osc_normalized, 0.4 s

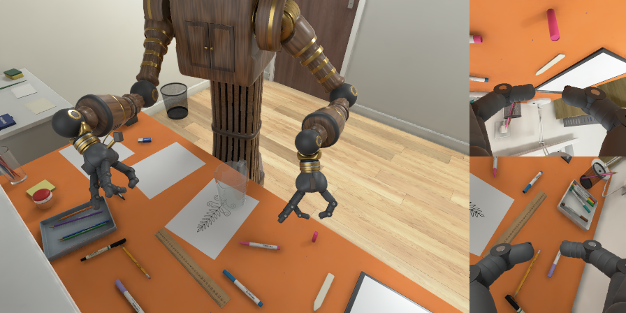R 723 25 263, 20 79 -58, 84 17 51, 25, tips 0 -23 129, 23 102 129, 0 20 130, -23 102 129. L 520 499 114, 55 31 -78, -29 94 18, 26, tips 0 23 129, 23 -99 132, 0 -20 130, -23 -99 132. Camera 1063 459 802, -69 -28 -66, -37 93 0

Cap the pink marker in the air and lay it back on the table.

[-0.045, -0.043, -0.207, 0.255, 0.072, -0.293, 0.57, 0.000, 0.000, 0.000, 0.000, 0.000, 0.000, 0.000, 0.000, 0.000, 0.000, 0.000, 0.000, 0.008, 0.088, -0.186, -0.288, 0.210, 0.287, 0.57, 0.000, 0.000, 0.000, 0.000, -0.007, -0.003, 0.000, 0.000, 0.000, 0.000, -0.007, -0.003]
